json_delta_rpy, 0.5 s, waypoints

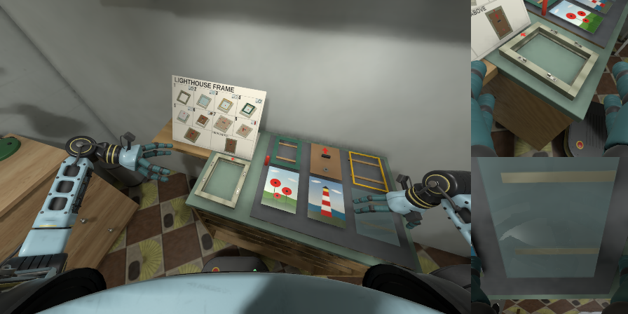R 286 -503 52, 0 0 -100, -32 -95 0, 112, tips 19 -78 124, 19 78 123, -19 78 123, -19 -78 124. L 443 236 152, 12 -89 -44, -97 -20 16, 112, tips 19 66 131, 19 -66 131, -19 -66 131, -19 66 131. Base. Camera 126 -1 602, 60 -1 -80, -1 -100 0

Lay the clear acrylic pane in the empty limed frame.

{"right": {"position": {"x": 0.9, "y": -0.5, "z": -26.3}, "rotation": {"roll": 0.0, "pitch": 0.4, "yaw": 0.0}, "thumb": {"thumb_x": 0.0, "thumb_y": 0.0, "thumb_z": -0.3}, "index": {"index_x": 0.0, "index_y": -0.4, "index_z": -0.2}, "middle": {"middle_x": 0.0, "middle_y": -0.4, "middle_z": -0.2}, "ring": {"ring_x": 0.0, "ring_y": -0.5, "ring_z": -0.3}}, "left": {"position": {"x": 0.1, "y": 0.0, "z": 0.0}, "rotation": {"roll": -0.1, "pitch": -0.1, "yaw": 0.1}}, "base": {"forward": 0.1, "left": 0.0, "turn_left": 0.0}}
